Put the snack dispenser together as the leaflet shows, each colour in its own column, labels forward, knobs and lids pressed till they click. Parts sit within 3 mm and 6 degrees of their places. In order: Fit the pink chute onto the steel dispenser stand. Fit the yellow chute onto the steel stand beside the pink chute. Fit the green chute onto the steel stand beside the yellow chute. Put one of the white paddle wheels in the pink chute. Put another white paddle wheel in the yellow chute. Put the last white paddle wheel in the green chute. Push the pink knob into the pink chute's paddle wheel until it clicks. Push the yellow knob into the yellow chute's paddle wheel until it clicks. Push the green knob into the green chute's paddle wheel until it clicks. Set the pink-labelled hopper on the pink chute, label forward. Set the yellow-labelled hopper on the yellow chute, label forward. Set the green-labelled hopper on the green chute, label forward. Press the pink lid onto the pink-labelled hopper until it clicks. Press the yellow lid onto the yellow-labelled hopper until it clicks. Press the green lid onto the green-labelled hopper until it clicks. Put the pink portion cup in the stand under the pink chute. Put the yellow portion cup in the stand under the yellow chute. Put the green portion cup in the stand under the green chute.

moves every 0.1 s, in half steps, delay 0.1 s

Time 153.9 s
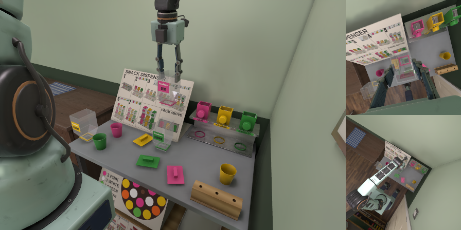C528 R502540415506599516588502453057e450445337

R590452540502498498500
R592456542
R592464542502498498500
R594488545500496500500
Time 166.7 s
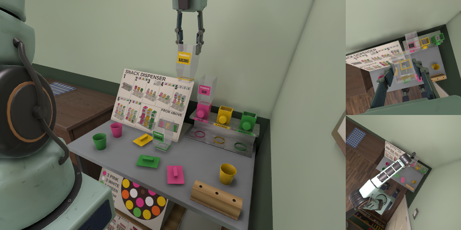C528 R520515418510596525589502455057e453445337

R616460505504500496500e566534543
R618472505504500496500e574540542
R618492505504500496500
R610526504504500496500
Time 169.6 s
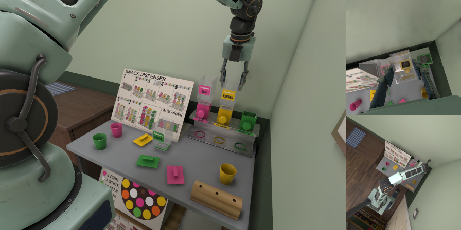C528 R561550422514594532590501456057e479465355

hold
R500500500500500500500
hold
hold
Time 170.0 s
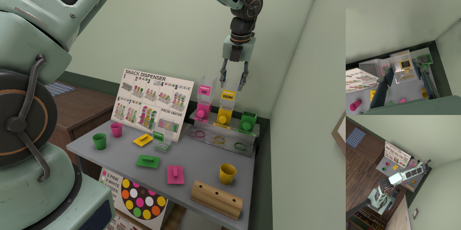C528 R562550422514594532590502456057e479465355

hold
R500502502500500500515
hold
hold
hold
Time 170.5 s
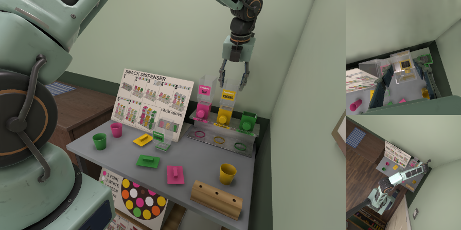C528 R562551422514594532590502456072e479465355

hold
hold
R498476496500500500504
R493448491
R477422487
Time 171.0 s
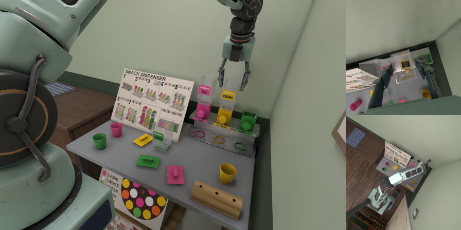C528 R561547421514594532590502456076e478463353

R457418485
R424454480
R396506472
R387542469
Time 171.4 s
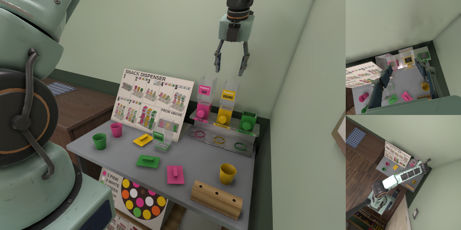C528 R549535417514593533590502456076e466452345

R389556470e432462462
R391560470498500502500e441470465
R389560470e450474460
R393558470e460478461
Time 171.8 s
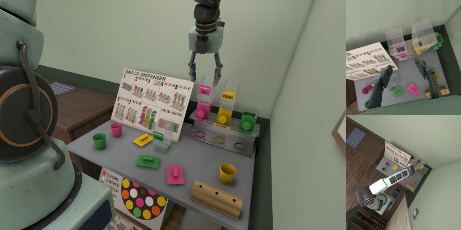C528 R525547410514593533590502456076e453444335

R393562470e464482466
R398570473e470490481
R404580475498500500500e478498498
R428588482e492510521
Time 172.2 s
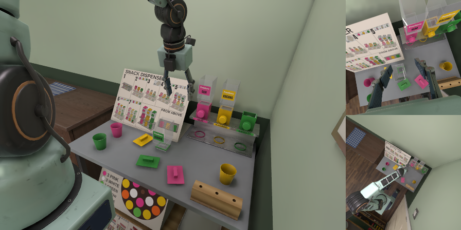C528 R502562404515594532590501456076e446441330

R451594489498500502500e508520539
R475580493498500502500e522522541
R490554497
R496528498
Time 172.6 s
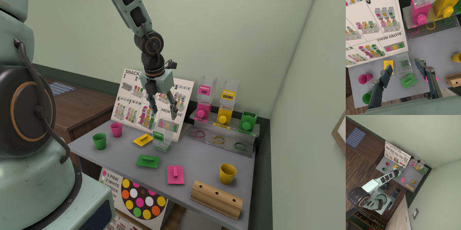C528 R493580402515594531590500456076e449445338

hold
hold
hold
hold
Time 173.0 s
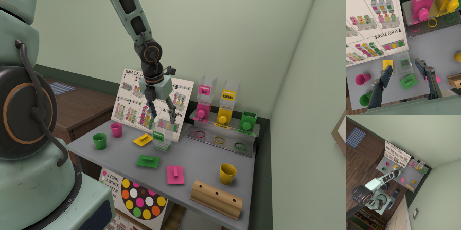C528 R492582402514594531590501456076e450446339

hold
R500512504
R499526508
R501544508
R501550508
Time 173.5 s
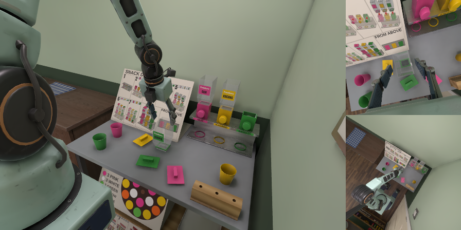C528 R492586403514594531590501456076e454448342

R502540504
R502520504
R500508502
hold
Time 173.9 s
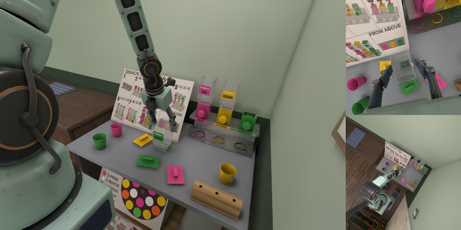C528 R493593404515594531590501456076e460451346

hold
hold
hold
R500500500500500502460
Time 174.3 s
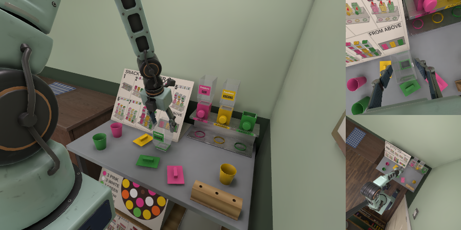C528 R493593404514594532590501456076e460451345

R500500500500500502460
R500500500500500500460
R500500500500500500460
R500500500500500500490
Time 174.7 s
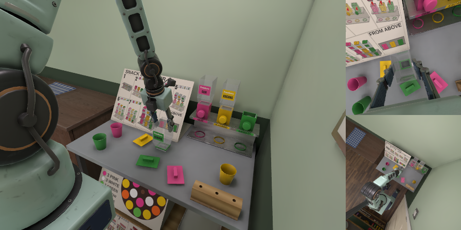C528 R493593404514594531590502456057e460451345

R500500500500500500490
R500496500500500500490
R502478500
R502452500
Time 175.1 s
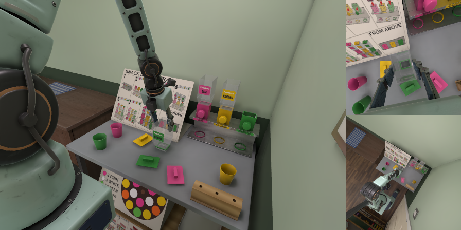C528 R493591404513594531590502456057e459450345

R504420500
R510398499500500498500
R523386494
R533384490
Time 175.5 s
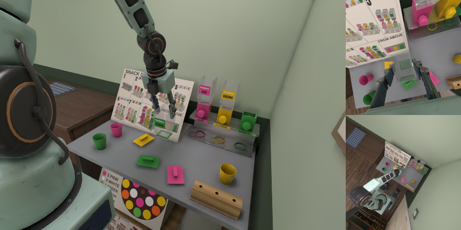C528 R496568403514594532590501456057e447443333

R548388487
R562394483
R575406480500500500500
R585414477
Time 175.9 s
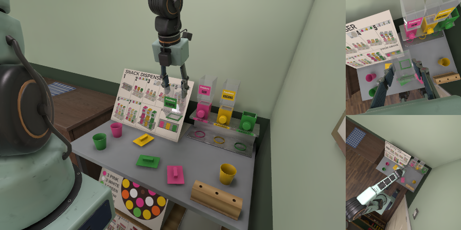C528 R508548400514594531590502456057e448438321

R593420482e516500500
R596422490
R599426499
R602430505
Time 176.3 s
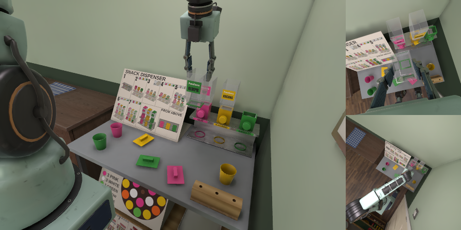C528 R528531397513594531590502456057e453439324

R601434513
R602436519
R604438524
R606442528
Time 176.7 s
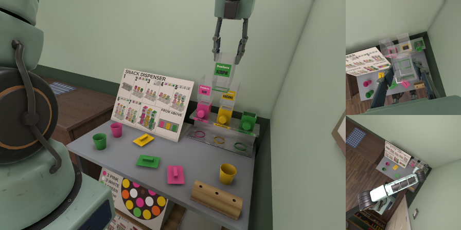C528 R550517401513594531590502456057e465447337

R611452532
R611472534
R605514534
R593552528
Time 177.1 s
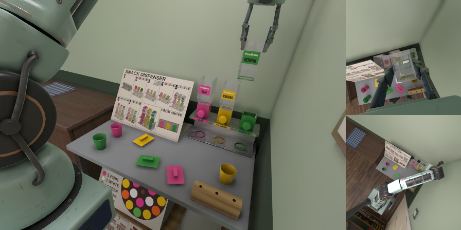C528 R573512408513594530590502456057e488463346

R564588521e552558524
R537608514
R513610507
R504602502
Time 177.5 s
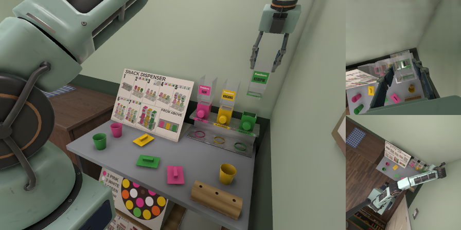C528 R583533411513594532590502456057e495472351

R500580500
R498554500
R498526500
R498508500
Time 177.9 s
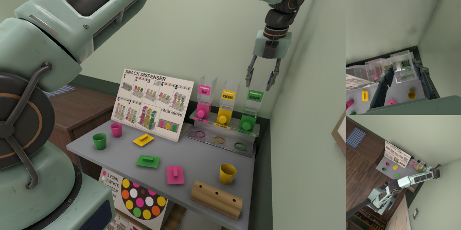C528 R583546411514594532590502456057e494473353

hold
hold
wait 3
R502498500
hold
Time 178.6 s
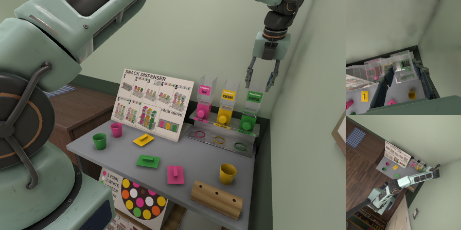C528 R583546411514594532590502456057e494473353

hold
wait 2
R502502500
R504504500498500500500
R506506501
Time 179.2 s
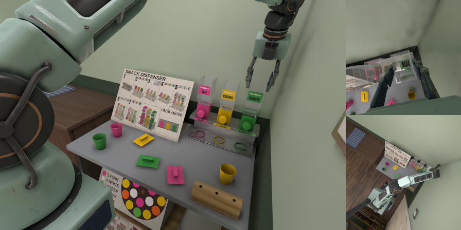C528 R584546411514594531590501456057e494474353

R506506501
R502506500
R500508500
R500510500
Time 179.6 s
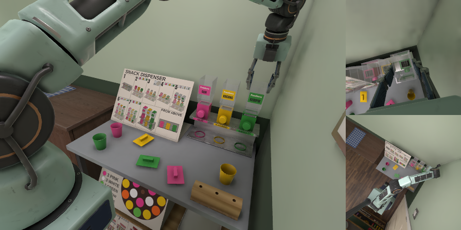C528 R584548411514594531590501456057e495475353

R500510500
R500510500
R500508500
R500510500
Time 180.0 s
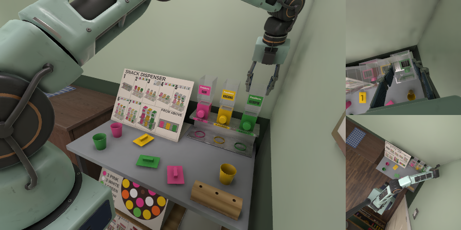C528 R584550411514594531590501456057e495475353

hold
R500500500
hold
hold
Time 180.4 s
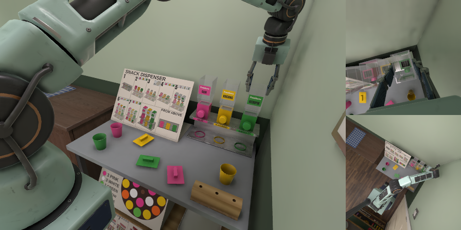C528 R584550411514594531590501456057e495475353

hold
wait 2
R500500500500500500515
R500502500
hold
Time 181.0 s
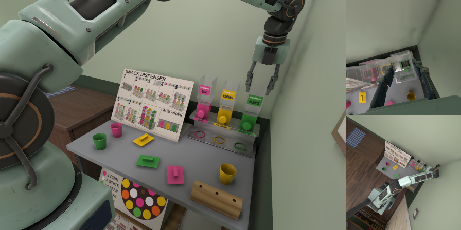C528 R584550411514594531590501456063e495475353

hold
hold
hold
R498476498
R495452493
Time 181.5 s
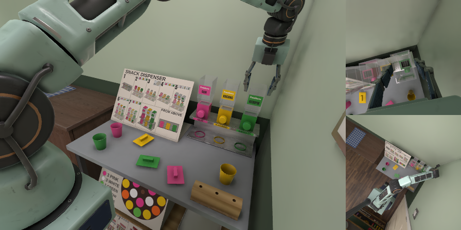C528 R584550411514594531590501456072e495474353

R487428489498496500500
R474424483496490502500
R449452468496486502500
R422492455496484504500
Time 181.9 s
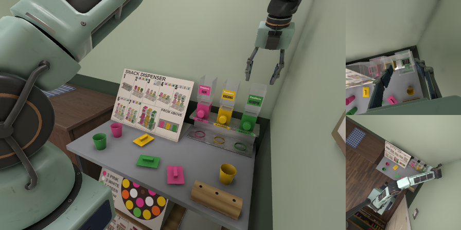C528 R578535406512595530592500461072e490466349

R413524450496484502500
R417544451494486501500e436448479
R419556451494488503500e446460480
R421558453494488503500e454466477
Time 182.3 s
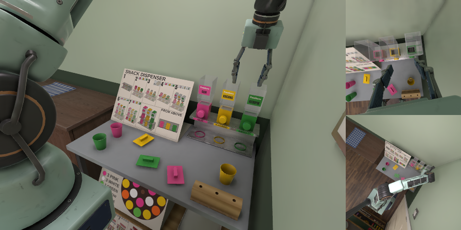C528 R562541397509595529596500471072e476454343

R421558451494488501500e459468473
R421558451496488502500e465472472
R421558453496488504500
R421558453494488503500
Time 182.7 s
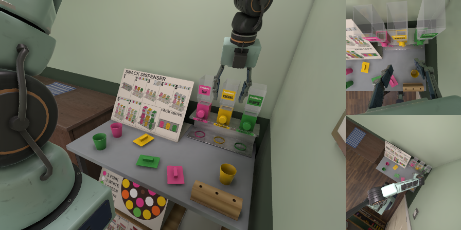C528 R545554386506596527598500479072e468447337

R421556453494488501500
R420558455496488502500
R423560453496488504500
R426562456494488503500
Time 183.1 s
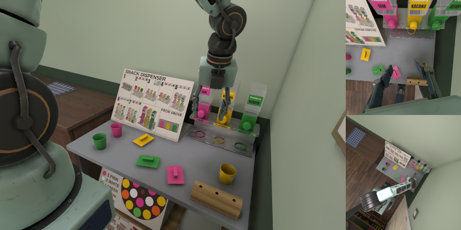C528 R528567376503597524599500488072e464443330

R428570458494488501500
R434578463496488502500
R445586468496490502500e525518529
R457592473496490502500e540528541
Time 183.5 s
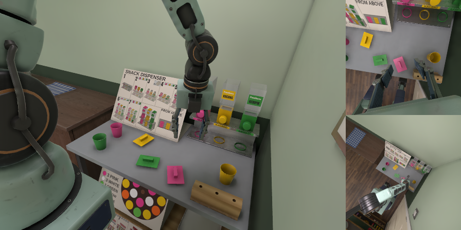C528 R513583368500598521600501497072e467445332

R468592480496490502500e556538538
R479588486496492502500
R489570493498494502500
R494546497
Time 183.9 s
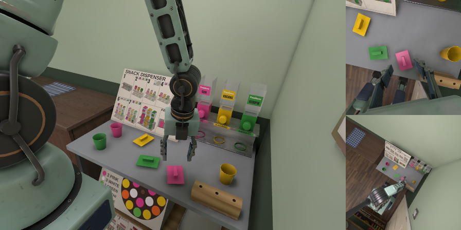C528 R507602364498598518600502504072e479453340

R498524498500498500500
hold
hold
hold
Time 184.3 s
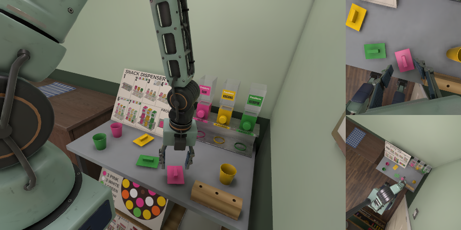C528 R507607364497598518600502505072e483455340

R502510504500500500462
R503522506
R505536509
R503544506e544532507
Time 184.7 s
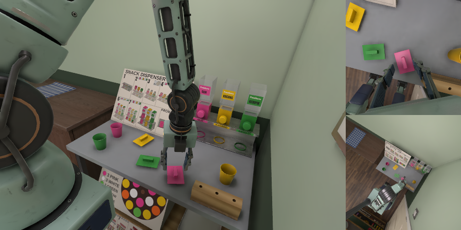C528 R507611365498598518600502505049e487458341

R500534504
R500518502
R500506500500500498500
R500502500
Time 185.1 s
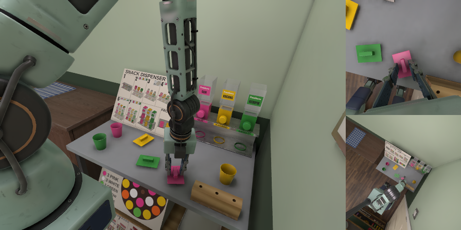C528 R507616366498598518600501505034e492462342

hold
hold
R500500500500500500466
hold
